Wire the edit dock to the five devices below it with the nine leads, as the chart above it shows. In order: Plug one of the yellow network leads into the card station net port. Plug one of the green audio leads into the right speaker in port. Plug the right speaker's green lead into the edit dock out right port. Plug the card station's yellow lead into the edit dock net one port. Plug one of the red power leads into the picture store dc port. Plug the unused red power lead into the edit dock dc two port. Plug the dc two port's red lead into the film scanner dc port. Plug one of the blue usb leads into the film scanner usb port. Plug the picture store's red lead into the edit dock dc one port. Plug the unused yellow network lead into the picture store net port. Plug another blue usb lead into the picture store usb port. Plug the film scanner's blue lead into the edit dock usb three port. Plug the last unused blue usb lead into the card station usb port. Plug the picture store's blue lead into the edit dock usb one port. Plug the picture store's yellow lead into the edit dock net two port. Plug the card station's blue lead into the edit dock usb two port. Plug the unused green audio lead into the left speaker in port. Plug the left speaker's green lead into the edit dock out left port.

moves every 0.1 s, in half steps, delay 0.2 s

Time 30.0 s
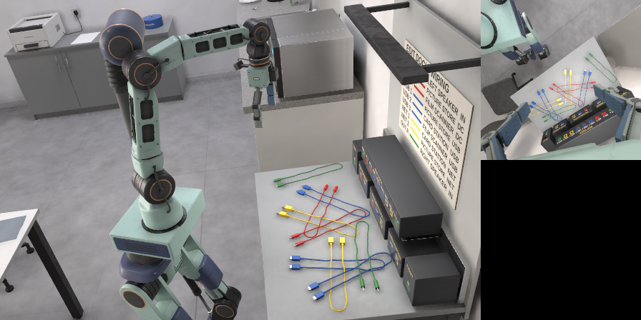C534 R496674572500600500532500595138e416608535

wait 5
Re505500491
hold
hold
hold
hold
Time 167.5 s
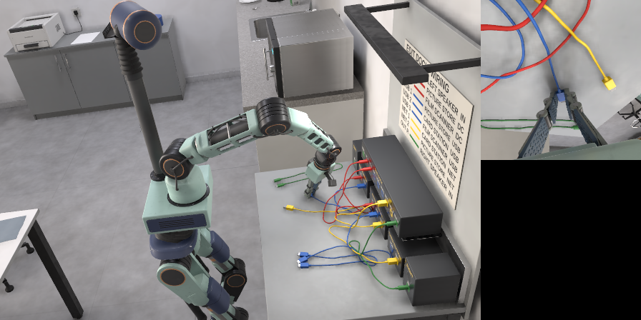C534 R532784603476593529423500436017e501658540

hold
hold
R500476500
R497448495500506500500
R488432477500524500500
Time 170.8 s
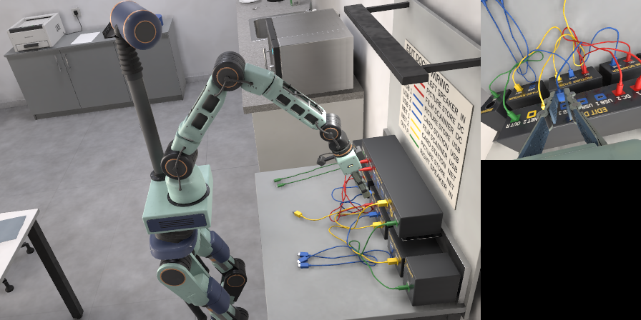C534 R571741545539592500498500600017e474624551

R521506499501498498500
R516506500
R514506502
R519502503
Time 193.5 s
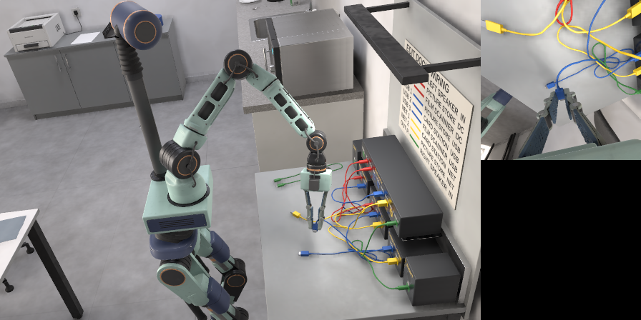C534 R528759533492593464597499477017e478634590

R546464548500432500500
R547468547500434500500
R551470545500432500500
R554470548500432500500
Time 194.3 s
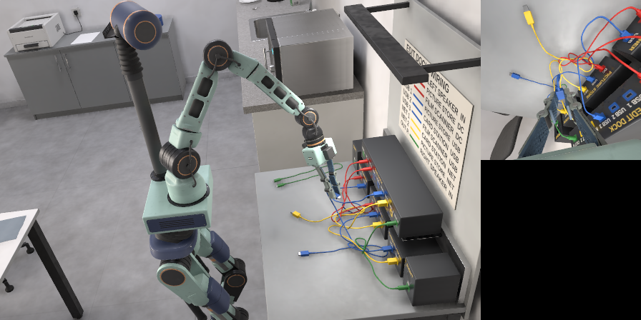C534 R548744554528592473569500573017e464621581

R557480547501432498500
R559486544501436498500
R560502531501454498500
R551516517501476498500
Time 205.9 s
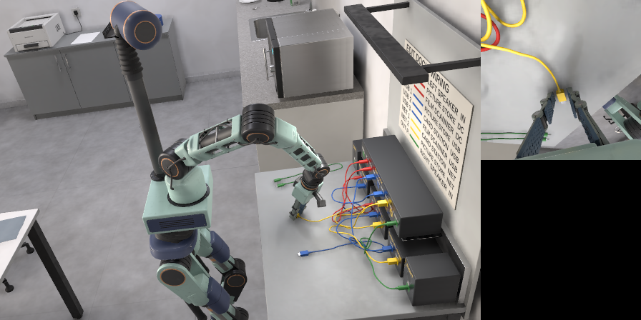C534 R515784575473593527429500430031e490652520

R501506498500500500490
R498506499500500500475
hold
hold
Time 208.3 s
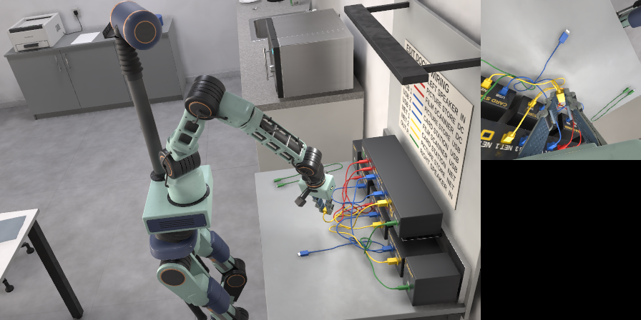C534 R538748535522593530419500559017e458625516

R570470457498568499500
R572476466498568499500
R578480472500568497500
R577486476500562497500
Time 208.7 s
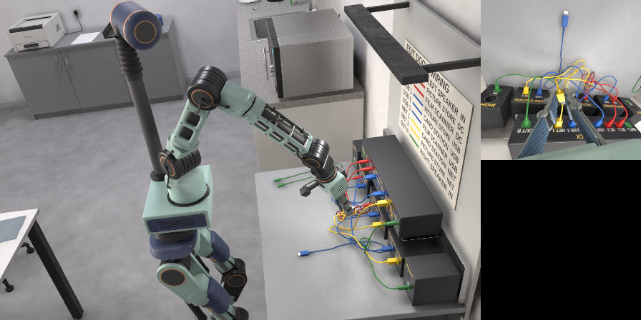C534 R553741524534593516458499591017e460622524

R568502484498542499500
R558516493498522499500
R533516498498508499500
R510506501498502499500
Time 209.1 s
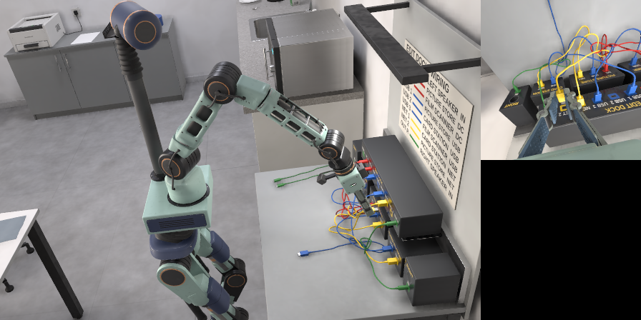C534 R568740520539592503495499600017e470624534

hold
hold
R518504500
R534508500
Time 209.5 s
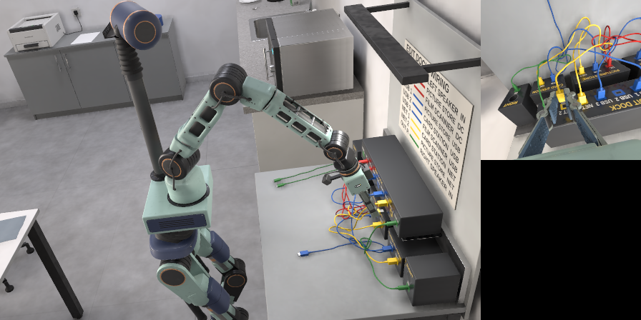C534 R571741520539592501497500600017e473626535

R531510500
R517508498
R517504498
R521502499
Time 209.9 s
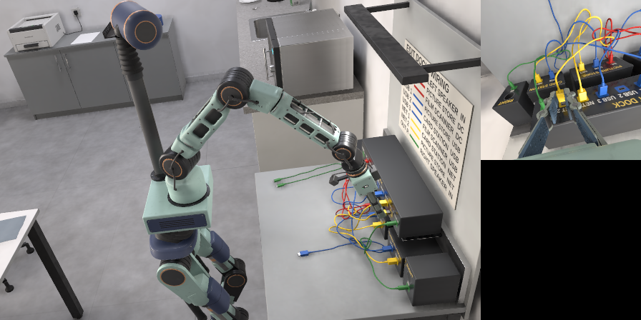C534 R577743520539592501497500600017e477630535

R518500500
hold
R508500499500502497500
hold
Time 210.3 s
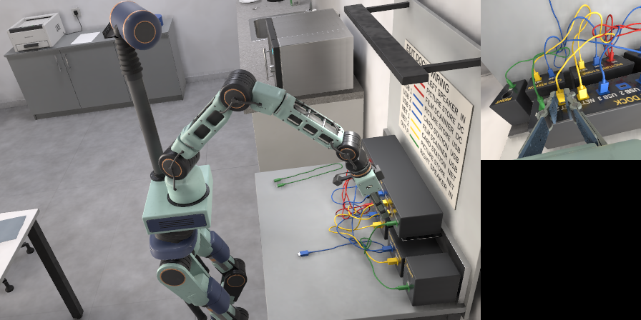C534 R579743520538592501497500600017e480632535

R510500501
R513500500
R518500500
R524500499
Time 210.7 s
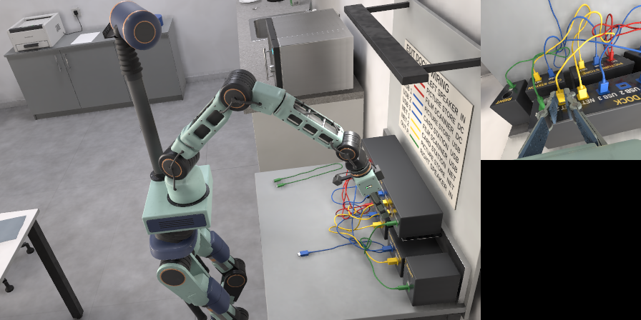C534 R579743520538592501497500600017e480632535

R527502499
hold
hold
R511502499
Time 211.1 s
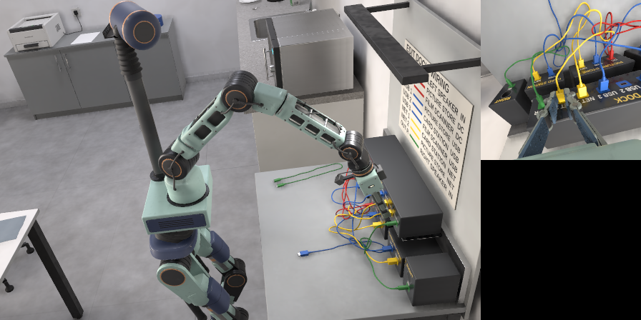C534 R580743520538593501498499600017e481633535

R503502500
R498500499
R497500500
hold
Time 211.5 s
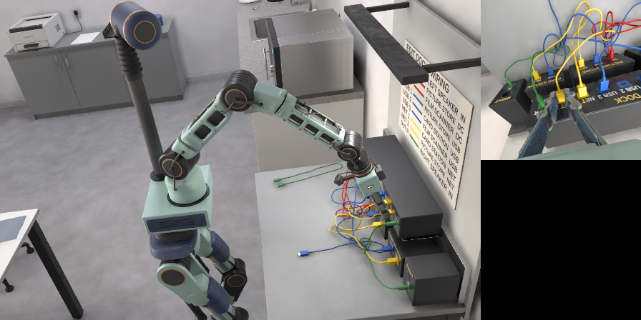C534 R580743520539592501498500600017e480632535

hold
R498500499500500500510
hold
R500500500
hold
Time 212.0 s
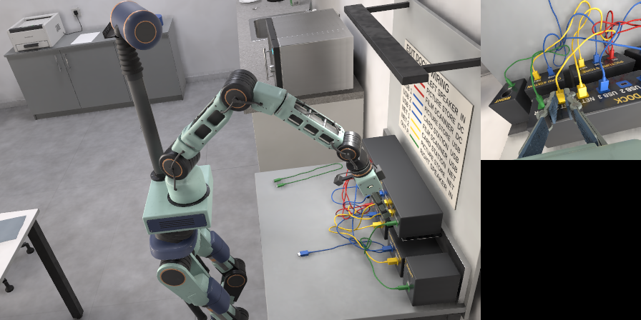C534 R580743520539592501498500600020e480632535

hold
hold
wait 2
R487478500
R473456498500498500500
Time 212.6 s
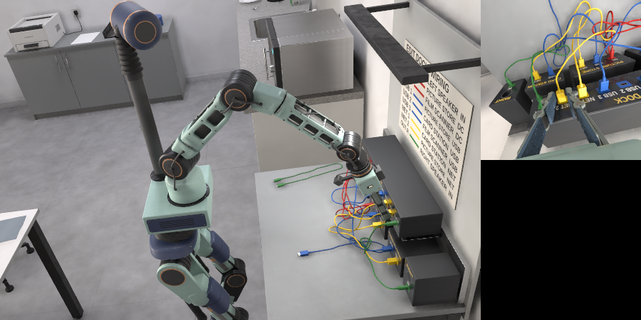C534 R580743520539592501498500600027e480632535

R447448498500494500500
R430458499500486500504
R435484503500466500500
R452508504502444501500
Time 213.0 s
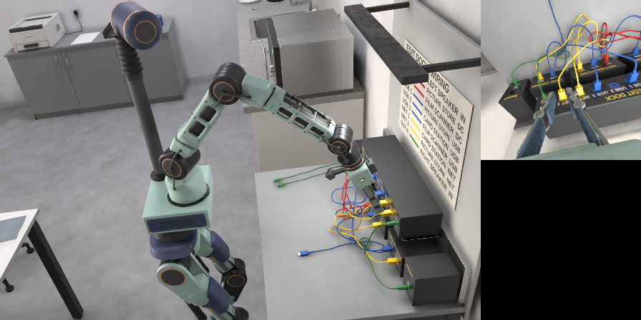C534 R572734520539592502495500600027e473626536

R463522503500432503500
R466522506502432501500
R465522507500432500500
R465524505500432500500
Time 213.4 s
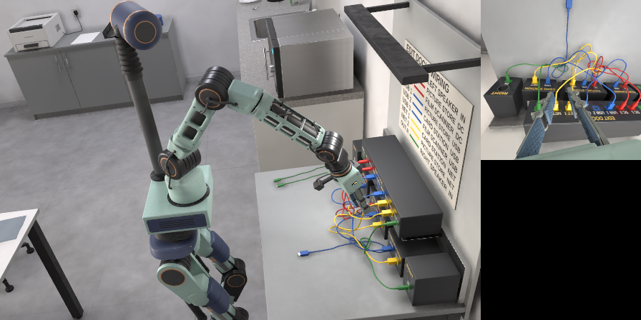C534 R561736521535592517455500589031e464624526

R466524506502432501500
R466524506502432501500
R465522505500432500500
R465522505500432500500
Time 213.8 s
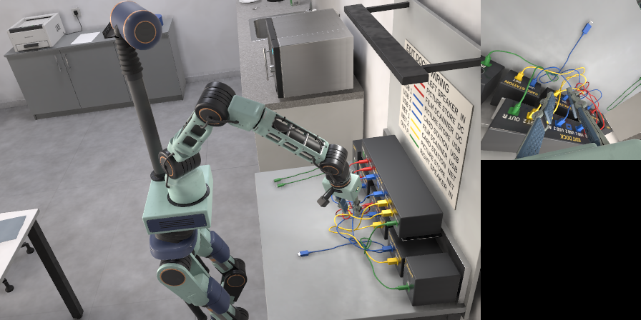C534 R554740522523592531420500560031e464630515

R465524505500432500500
R465524505500434500500
R465522505500434500500
R465522505500432500500
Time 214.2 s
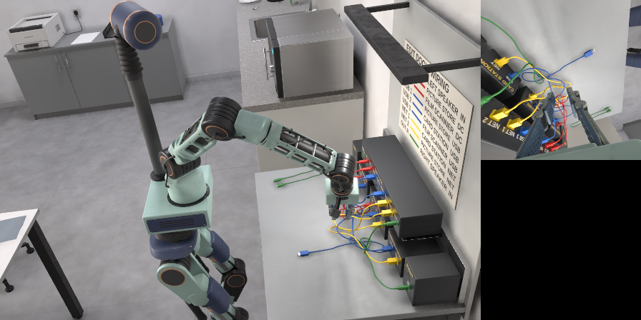C534 R546745523505592538401500513031e467637507

R465524505500432500500
R466524503498434499500
R466524503498434499500
R465526505500432500500
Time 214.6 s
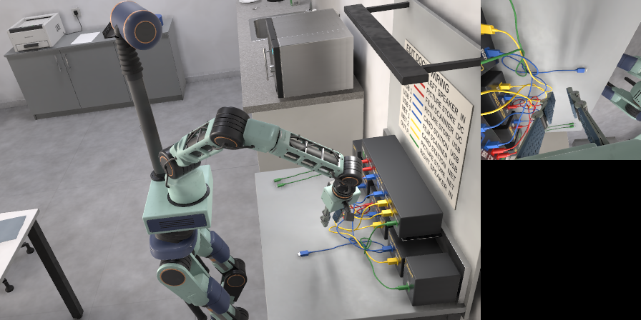C534 R538751524484592534410500457031e472644505

R463528503500432500500
R465526502500434500500
R466526503498434499500
R466530503498432499500
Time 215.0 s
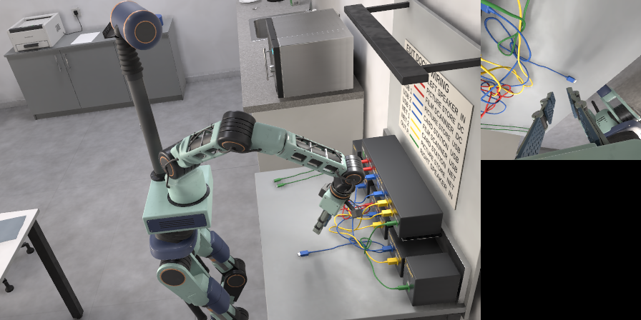C534 R530757524469593522443501418031e476647505

R466530503500432500500
R469530503500438500500
R475536502500450500500
R483540502498466499500
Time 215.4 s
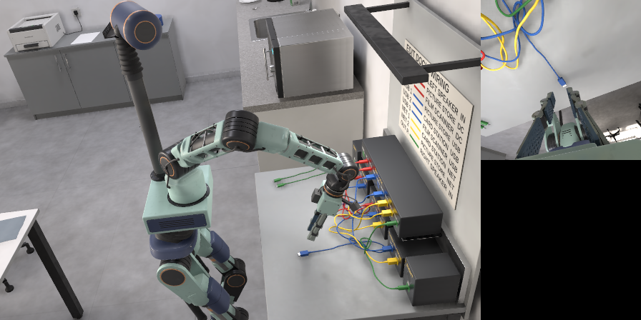C534 R523763525463593504491501400031e478648507

R492528501500482500500e507514495
R497510500
hold
hold
